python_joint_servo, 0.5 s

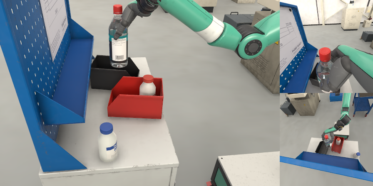R joints 3 50 73 -42 -95 96, 871 -188 305, 54 -11 -83, -21 -98 0, 66, tips 21 15 153, 29 100 155, 6 101 154. Camera 905 718 631, -11 -82 -57, -99 12 2
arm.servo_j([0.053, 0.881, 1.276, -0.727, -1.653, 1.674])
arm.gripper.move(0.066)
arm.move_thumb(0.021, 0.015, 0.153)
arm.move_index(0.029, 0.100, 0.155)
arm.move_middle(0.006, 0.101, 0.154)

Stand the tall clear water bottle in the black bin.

arm.servo_j([0.158, 0.962, 1.086, -0.720, -1.553, 1.731])
arm.gripper.move(0.051)
arm.move_thumb(0.024, 0.040, 0.150)
arm.move_index(0.029, 0.086, 0.153)
arm.move_middle(0.006, 0.092, 0.153)
